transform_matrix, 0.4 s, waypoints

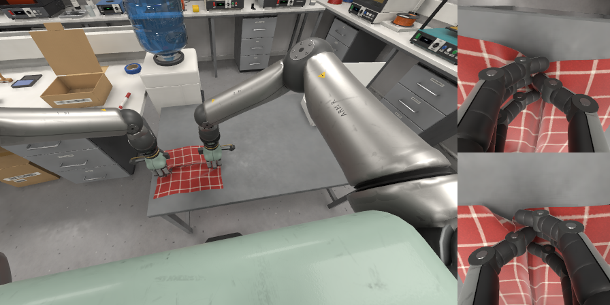R 506 -10 798, 1 -1 -100, -100 1 -1, 0, tips 0 -7 143, 23 -11 141, 0 9 146, -23 -3 143. L 506 220 797, 1 -1 -100, 100 -1 1, 0, tips 0 8 144, 23 7 141, 0 -9 146, -23 3 144. Base. Head -10 55. Camera 125 -11 1428, 56 -10 -82, -17 -98 0
right matrix: -0.006 -1.000 0.008 0.506 -1.000 0.006 -0.007 -0.010 0.007 -0.008 -1.000 0.798; gripper: 0.000; thumb: 0.000 -0.007 0.143; index: 0.023 -0.011 0.141; middle: 0.000 0.009 0.146; ring: -0.023 -0.003 0.143
left matrix: 0.011 1.000 0.006 0.506 1.000 -0.011 -0.006 0.220 -0.006 0.006 -1.000 0.797; gripper: 0.000; thumb: 0.000 0.008 0.144; index: 0.023 0.007 0.141; middle: 0.000 -0.009 0.146; ring: -0.023 0.003 0.144
base: 0.000 0.000 0.000
head: -0.174 0.961

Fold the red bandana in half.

right matrix: -0.006 -1.000 0.004 0.505 -1.000 0.006 -0.011 -0.012 0.011 -0.004 -1.000 0.803; thumb: 0.000 0.012 0.132; index: 0.023 -0.012 0.140; middle: 0.000 -0.006 0.140; ring: -0.023 -0.008 0.140
left matrix: 0.009 1.000 0.004 0.505 1.000 -0.009 -0.004 0.222 -0.004 0.004 -1.000 0.804; thumb: 0.000 -0.013 0.132; middle: 0.000 0.006 0.140; ring: -0.023 0.012 0.140
